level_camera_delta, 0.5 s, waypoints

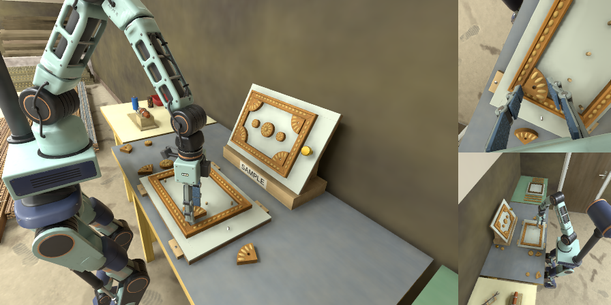R -88 504 545, 0 100 -1, 19 1 98, 53. Base. Camera 558, 2 49 87, 100 -4 0

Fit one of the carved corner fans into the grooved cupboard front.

R501508500501500500491 B500500500
